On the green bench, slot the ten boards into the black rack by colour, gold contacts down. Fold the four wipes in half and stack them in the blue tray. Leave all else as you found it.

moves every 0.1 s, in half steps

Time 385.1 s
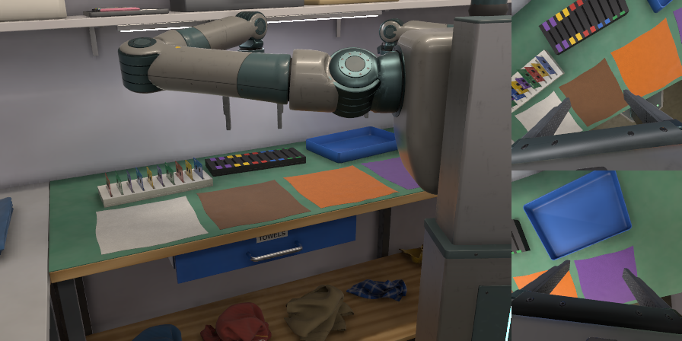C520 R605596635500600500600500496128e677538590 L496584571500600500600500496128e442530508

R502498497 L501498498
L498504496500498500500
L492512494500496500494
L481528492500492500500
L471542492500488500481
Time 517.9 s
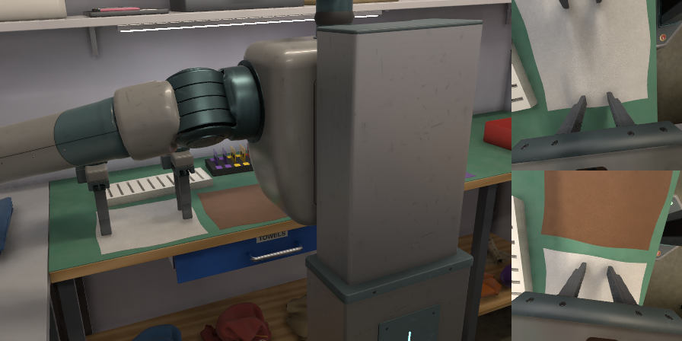C520 R449631537501600500535499406051e526562573 L402631520500600501535501406051e371561441

R503506499 L503504499
R503506499 L503504499
R501506498 L503506499
R501506498 L503506499500500500497
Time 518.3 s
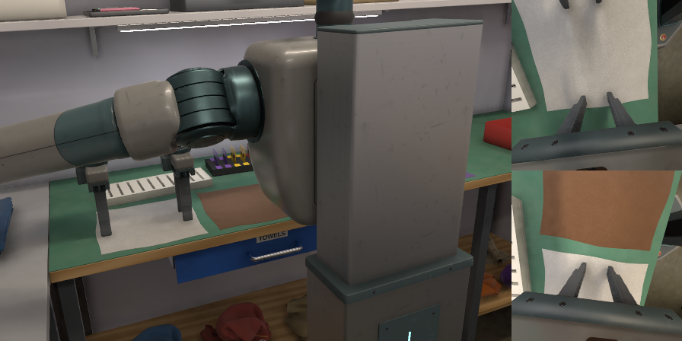C520 R449632537501600500535500406051e526563573 L402632520500600500535501406051e371561441

R501506498 L503506499500500500496
R501506498499500502497
R501506498499500502496 L502504501
R501504498500500500504 L502504501500500500496
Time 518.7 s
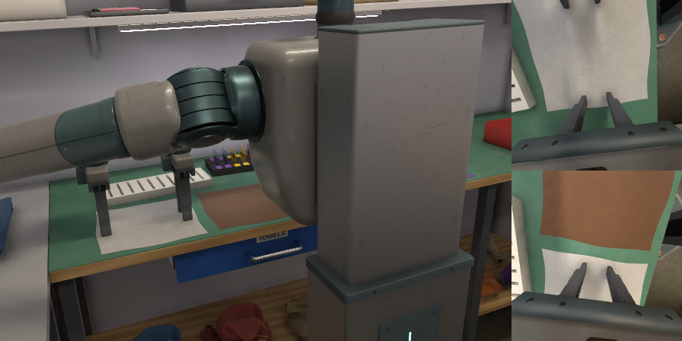C520 R449632537500600500535500406048e526563573 L402632520500600500535500406048e371561441

R501504498500500500500
R503504499500500500492 L503502499500500500492
hold
R503504499500500500493 L503504499500500500494
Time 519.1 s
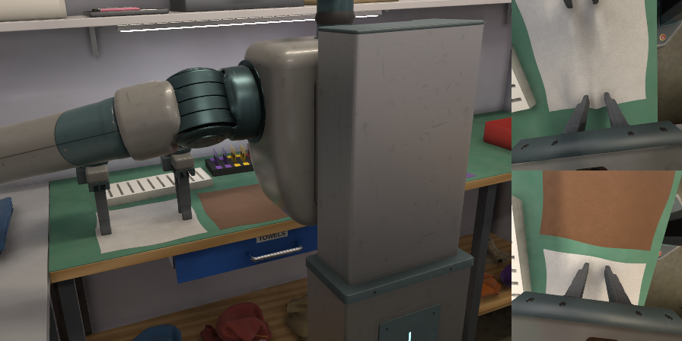C520 R449632537500600500535500406031e526563573 L402632520500600500535500406032e371561441

hold
R503502499500500500493 L503502499500500500492
hold
R503504499500500500493 L503504499500500500494
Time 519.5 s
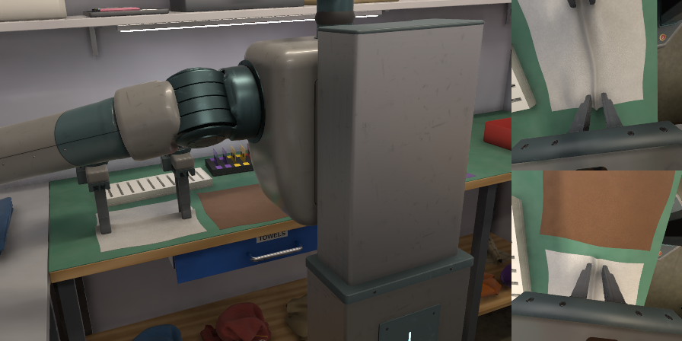C520 R449632537500600500535500406019e526563573 L402632520500600500535500406019e371561441

hold
R503502499500500500493 L503502499500500500493
hold
R503504499500500500495 L503504499500500500495
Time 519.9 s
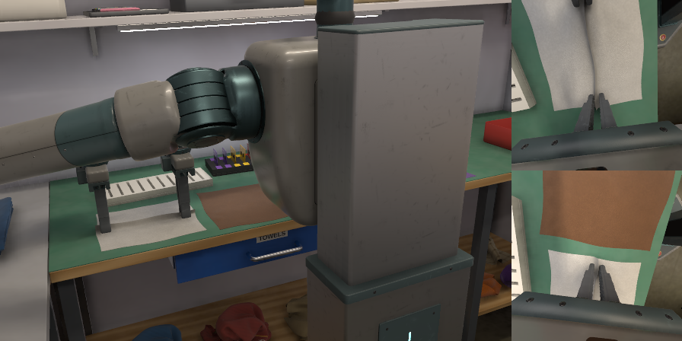C520 R449632537500600500535500406006e526563573 L402632520500600500535500406006e371561441

hold
R503504499500500500495 L504504498500502500495
hold
hold
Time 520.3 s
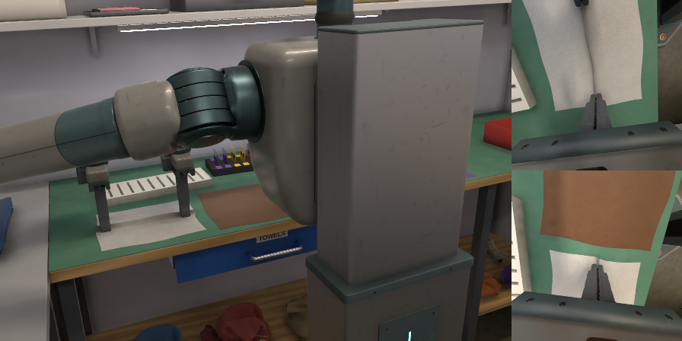C520 R449632537500600500535500406002e526563573 L402632520499600500535500406002e371561441

hold
R501500498 L504500498
R501498498 L504496498
R502490497 L502490497
R504480498 L502480497
R504470498 L503468499
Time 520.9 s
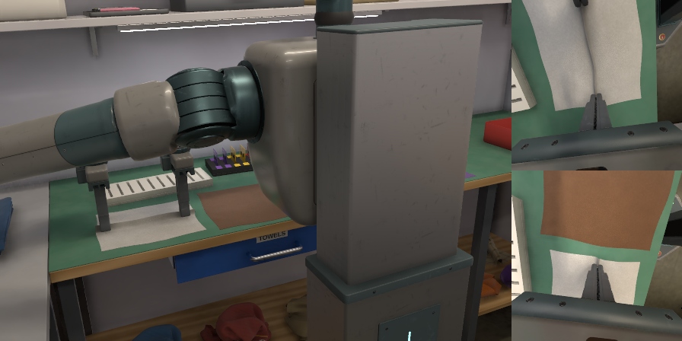C520 R449631537501600500535500406002e526563573 L402631520500600500535500406002e371561441

R503460499 L503460499
R503454499 L503454499
R503448499 L501448498
R501442498 L503442499
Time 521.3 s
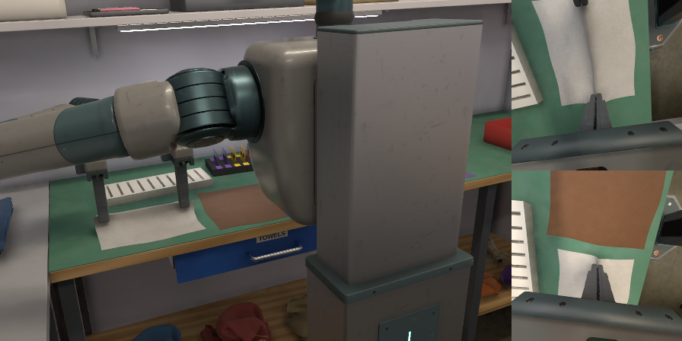C520 R449625537500600500535500406002e526559574 L402624520500600500535500406002e371559441

R501440498 L504440498
R503440499 L503440499
R503440499 L501440498500500500500
R503440499 L503440499
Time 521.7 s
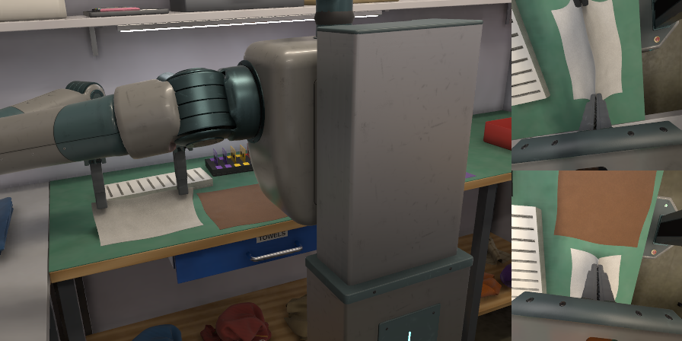C520 R449615537500600500535500406002e525553574 L402615520500600500535500406002e370556442

R503440499 L503438499
R502440497 L504440498
R501440498 L503440499
R504446498 L504446498
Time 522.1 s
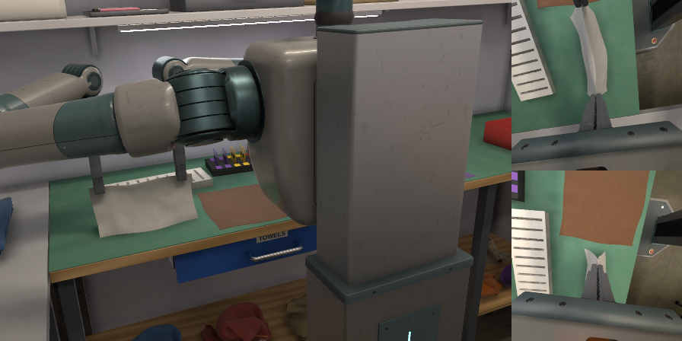C520 R449606537500600500535500406002e525547575 L402605520500600500535500406002e370553443

R503452499e496458499 L501452498
R503460499e499456502 L502460497
R503466499e500456500 L503466499
R503476499e498470499 L503474499
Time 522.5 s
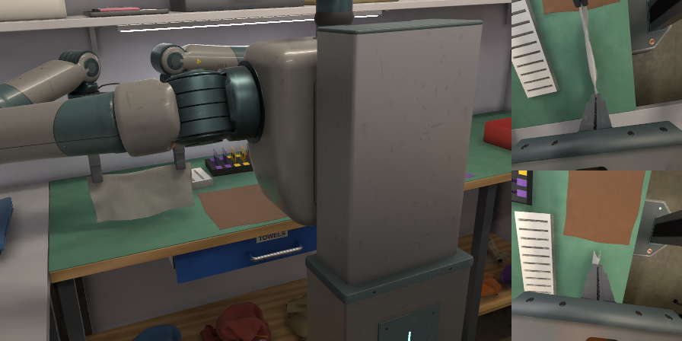C520 R449599537500600500535500406002e525540575 L402599520500600500535500406002e370551444

R503484499 L503482499
hold
R501494498
hold
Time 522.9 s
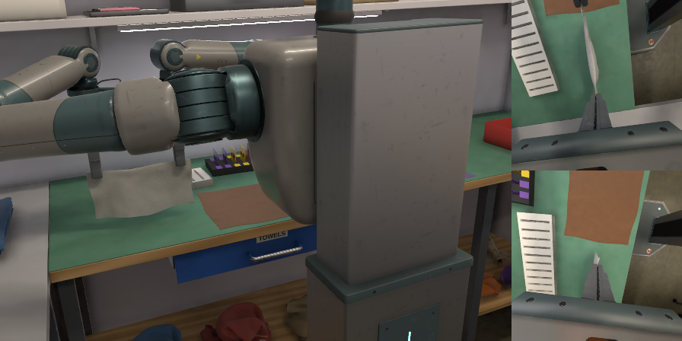C520 R449597537501600500535500406002e525538575 L402597520500600500535500406002e370550444

hold
hold
hold
hold
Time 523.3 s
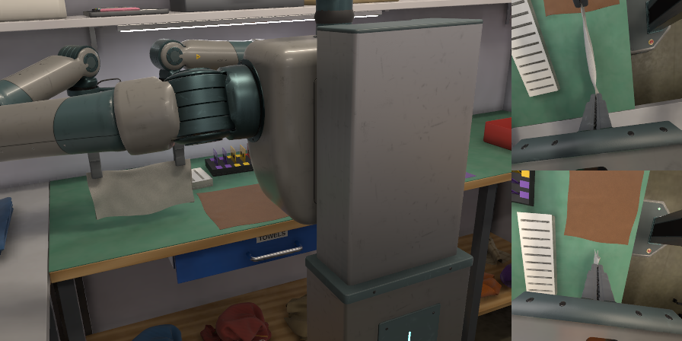C520 R449597537501600500535500406002e525538575 L402597520500600500535500406002e370550444

hold
hold
hold
hold
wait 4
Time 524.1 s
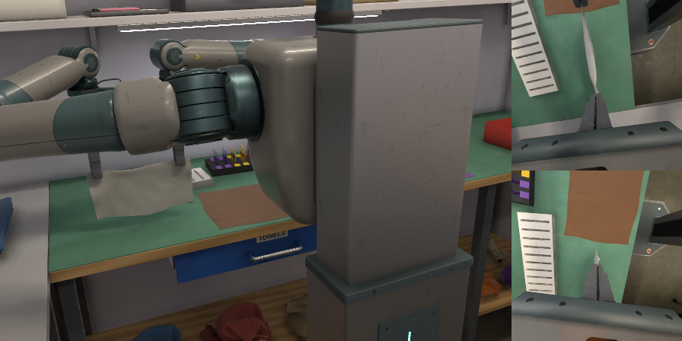C520 R449597537501600500535500406002e525538575 L402597520500600500535500406002e370550444

B500495500
B500486500
B500475500
R510496502 B499464500
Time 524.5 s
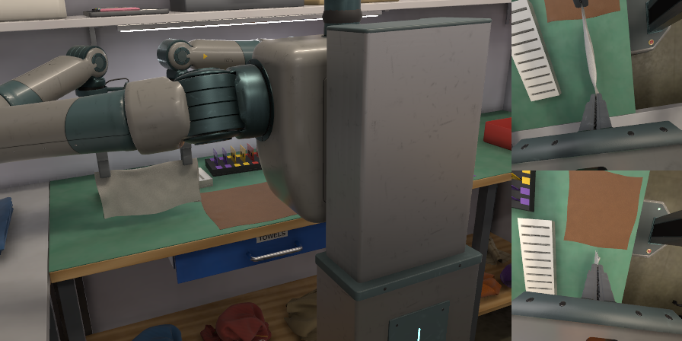C520 R455597540501600500535500406002e530538577 L408597522500600500535500406002e375550447

B499454500
B499446500
B499440500
B499436500
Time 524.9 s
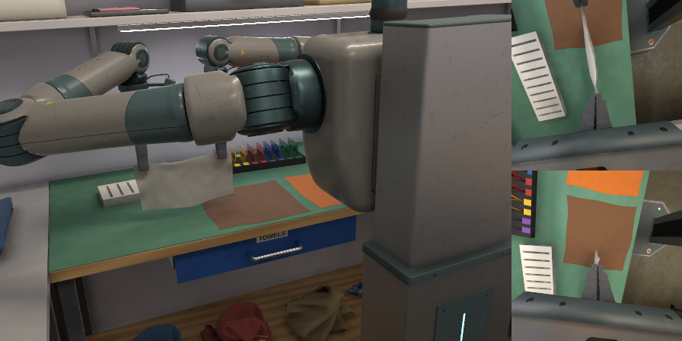C520 R478597549501600500535500406002e550538585 L431597531500600500535500406002e395550455

B499433500
B499432500
B499432500
B499435500
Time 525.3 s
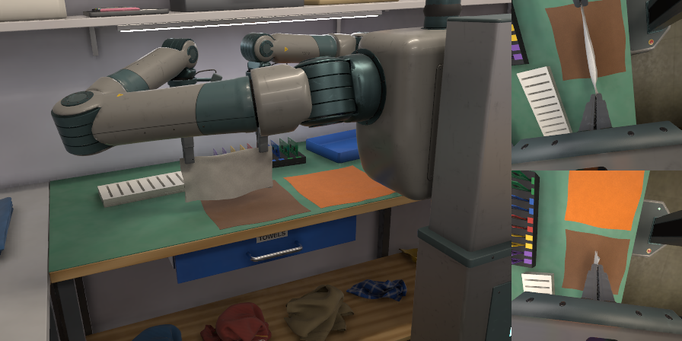C520 R505597560500600500535500406002e577538596 L458597542500600500535500406002e422550465

B499440500
B499447500
B500456500
B500465500
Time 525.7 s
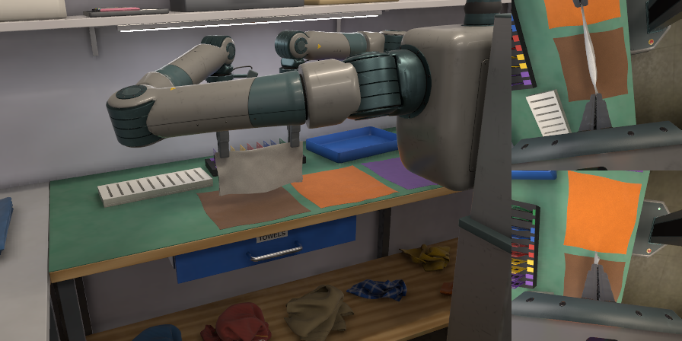C520 R525597568500600500535500406002e598538604 L478596550499600500535500406002e443550474

B500475499
B499486500
hold
hold
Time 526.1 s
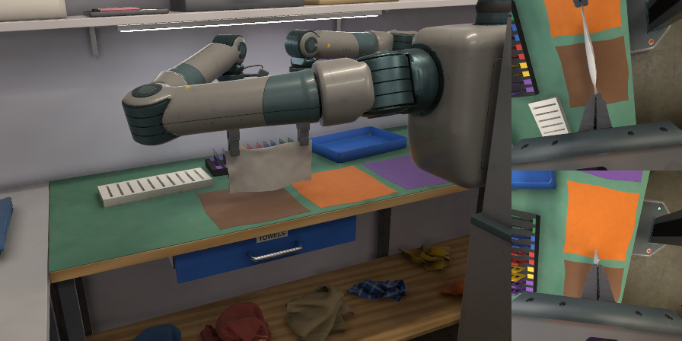C520 R529597569500600500535500406002e604538607 L482597552500600500535500406002e450550476

hold
hold
hold
hold
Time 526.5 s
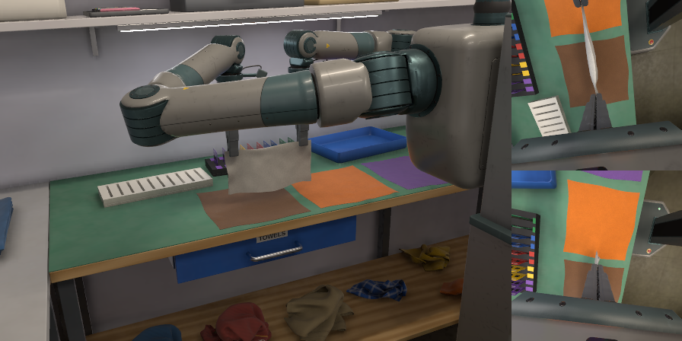C520 R529597569501600500535500406002e605538607 L482597552500600500535500406002e450550476

hold
hold
hold
hold
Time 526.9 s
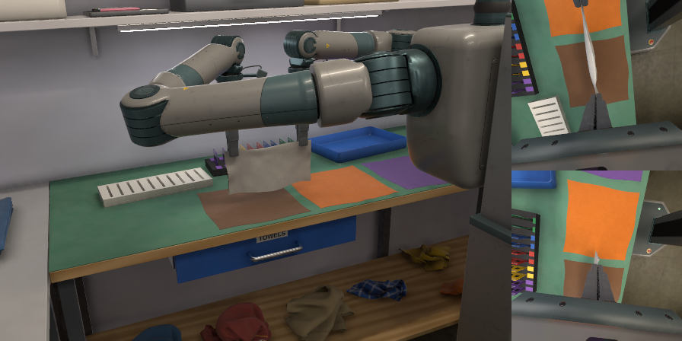C520 R529597569501600500535500406002e605538607 L482597552500600500535500406002e450550476

hold
hold
R508498503 L508496503
R515498506 L515496506
R527496514 L527496514
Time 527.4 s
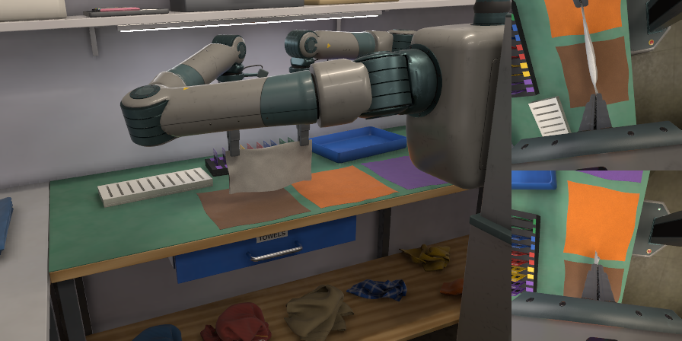C520 R530597570500600500535500406002e605538607 L483597552500600500535500406002e450550477

R538496522 L538496522
R554496530 L554496530e507506561
R569496541 L567496540e507494571
R583494548 L583494548e512490588
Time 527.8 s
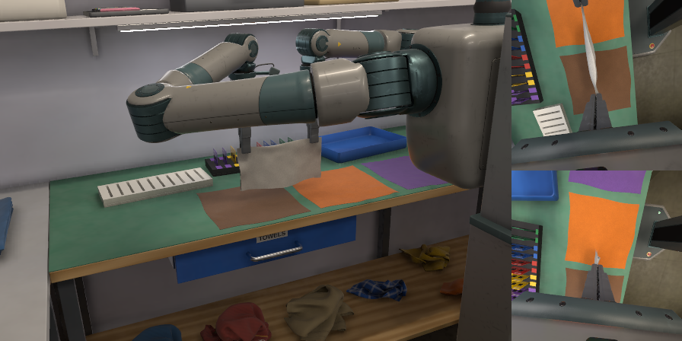C520 R537596574500600500535500406002e613538612 L490596557500600500535500406002e451551485

R595494556 L595494556e517478602
R603494559 L603494559e523484611
R606494561 L606494561e529474615
R606494561 L606492561e535472614
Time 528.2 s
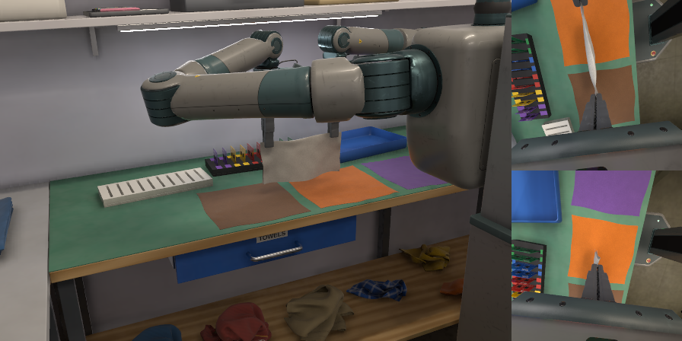C520 R552596584500600500535500406002e629538620 L505596566499600500535500406002e454547503

R606492561 L606492561e539478612
R606492561503500499500 L606492561503500499500e549484615
R606494564504498501500 L606494561506500502500
R605494566509498501500 L608494563510498502500
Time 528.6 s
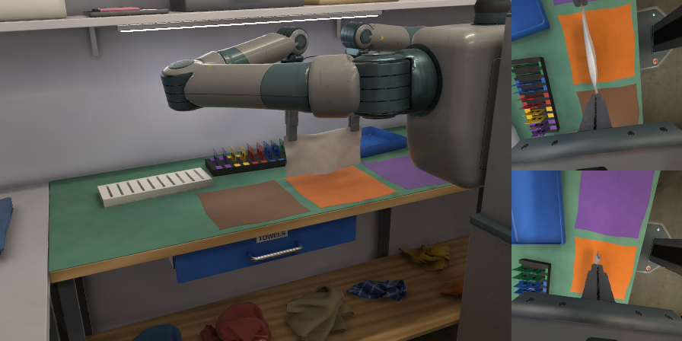C520 R571595596499600502535502406002e647538625 L524595578499600501535501406002e461544521

R605494566512498504500 L607494560514496505500
R604494565515496506500 L607494560518496505500e567494600
R602492566520496506500 L607494560520496506500e566468594
R598494566521494508500 L603494559521496508500
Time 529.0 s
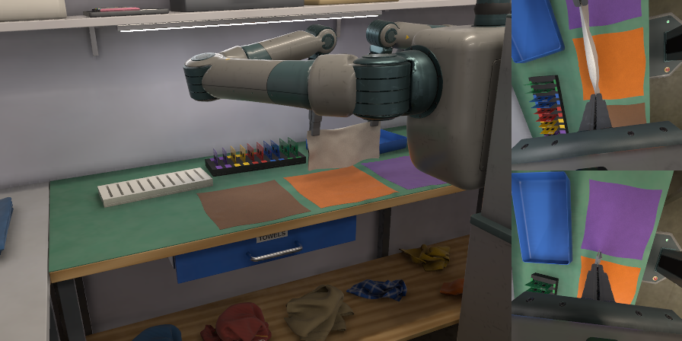C520 R588594607496599510537511408002e667538627 L541595588495599510537511408002e471542538

R592492567521496508500 L595492559523496509500e571466583
R582494567521494508500 L588494559523494509500e573480577
R576494570521494508500 L579494562523494509500
R566496573523494509500 L570496564523494509500
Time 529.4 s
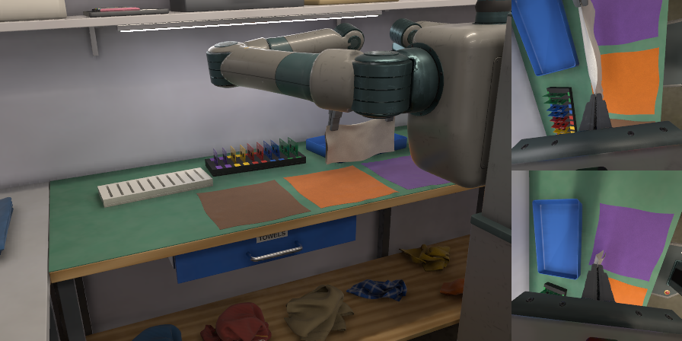C520 R601593618491597522539524411002e687538625 L556594598489597522539524411002e483537551

R558494577523496509500 L562494568523496509500
R550494579523496509500 L554494569523496509500
R542494580523496509500 L547494572523496509500
R533494582520494509500 L538494575521496508500
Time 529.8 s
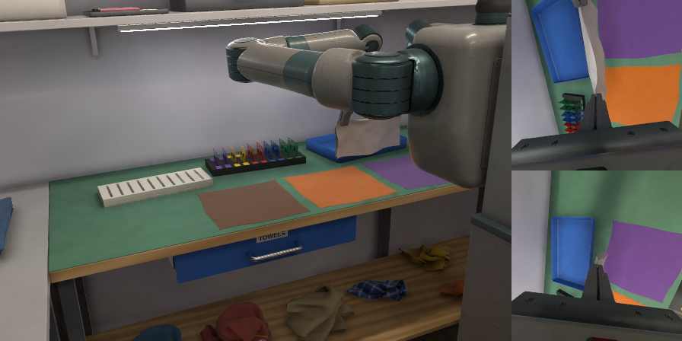C520 R608593630486594532540535415002e701540621 L563593609484593532539535415002e494536560

R524494585520494509500 L528496578521496508500
R516496589520496509500 L521496583520496509500
R509496592520496509500 L512496584519496508500
R501496593519496508500e527508489 L504494586519496508500
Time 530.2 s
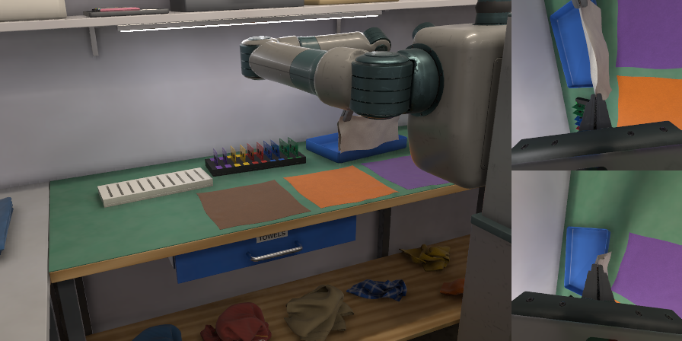C520 R612593647479588542540547421002e709542618 L568593624478588542539547421002e502536566

R493494595516496509500 L494494589517496507500e532494517
R485494599514496507500 L487494593517496507500
R476494605514498507500 L479496600514498507500
R472496610511498505500 L473496605511498505500
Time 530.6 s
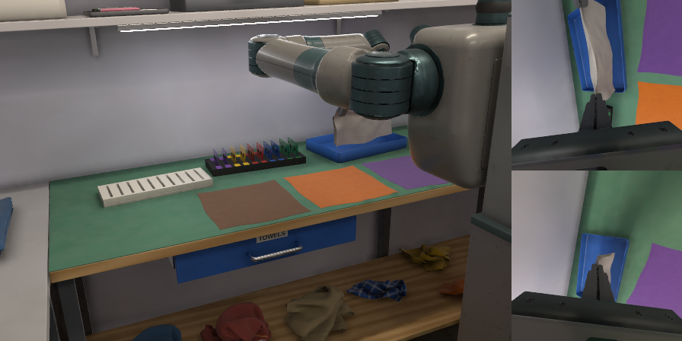C520 R610592663475584548539554426002e710543618 L566592640474584548539555426002e507535569

R468496612509498504500 L470496610508500503500
R467494611 L467494611506500502500e527522514
R467494606e464500514 L467496606e533520516
R471496594e449506518 L472498593
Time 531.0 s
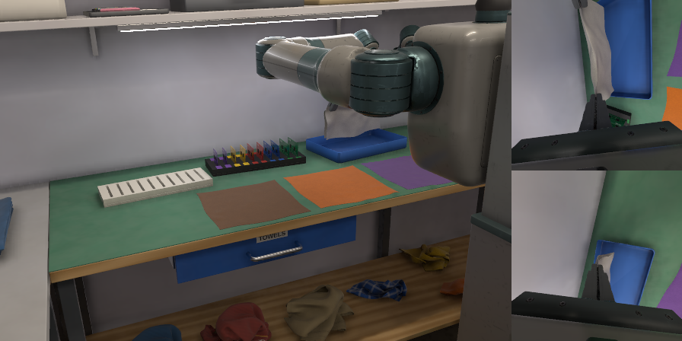C520 R605592682473583550539556427002e704543620 L561592658473582550539557427002e512537571

R476500581e450512516 L476500581
R477506564e454512514 L482506565
R480514550 L482514551
R486528534 L486528534
